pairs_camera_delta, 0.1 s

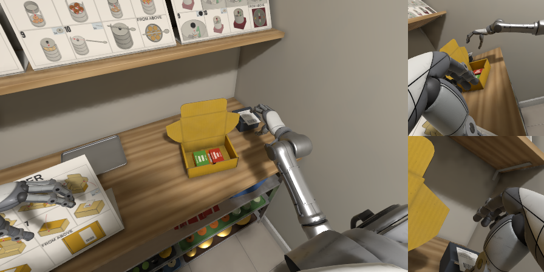R 229 -62 819, -32 4 95, -10 -100 1, 84, tips 10 1 134, 25 101 136, 6 102 135, -11 102 131. L -357 190 419, 37 63 68, -69 68 -25, 89, tips 10 1 134, 25 -104 136, 7 -104 135, -11 -104 131. Base. Head -23 45. Camera 699, 0 -71 -70

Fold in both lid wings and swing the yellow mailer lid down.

R: position x=+0 y=+0 z=+0 rotation rx=+0.0 ry=-0.1 rz=+0.0 grip=-1 thumb thumb_x=+0 thumb_y=+0 thumb_z=+0 index index_x=+0 index_y=-1 index_z=+0 middle middle_x=+1 middle_y=+0 middle_z=+0 ring ring_x=+0 ring_y=+0 ring_z=+0 | L: position x=+31 y=-44 z=+11 rotation rx=-6.6 ry=-0.3 rz=-2.5 grip=-4 thumb thumb_x=+0 thumb_y=-3 thumb_z=+0 index index_x=+0 index_y=+2 index_z=+0 middle middle_x=+0 middle_y=+1 middle_z=+0 ring ring_x=+0 ring_y=+2 ring_z=+0 | base forward=+0 left=+0 turn_left=+0.0
